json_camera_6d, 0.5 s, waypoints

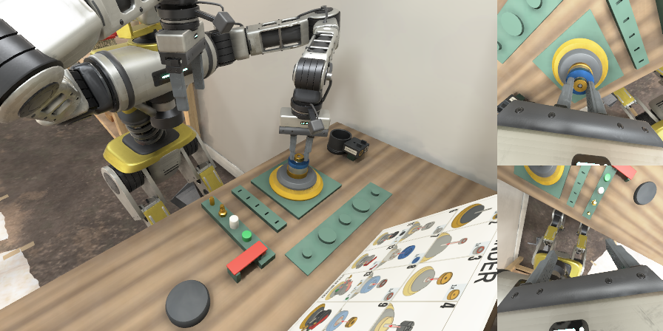R -115 -146 531, 1 78 63, -16 62 -77, 92. L 130 -27 676, 1 78 63, -99 -8 12, 24. Base. Camera 1289, -1 -78 -63
{"right": {"position": [-0.115, -0.146, 0.531], "rotation": [0.987, 0.091, -0.130, -0.159, 0.623, -0.766], "gripper": 0.092}, "left": {"position": [0.130, -0.027, 0.676], "rotation": [-0.149, 0.623, -0.768, -0.989, -0.084, 0.123], "gripper": 0.024}, "base": [0.000, 0.000, 0.000]}

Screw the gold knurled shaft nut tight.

{"right": {"position": [-0.115, -0.146, 0.531], "rotation": [0.987, 0.091, -0.130, -0.159, 0.623, -0.766], "gripper": 0.092}, "left": {"position": [0.130, -0.027, 0.676], "rotation": [-0.150, 0.623, -0.768, -0.989, -0.085, 0.124], "gripper": 0.039}, "base": [0.000, 0.000, 0.000]}
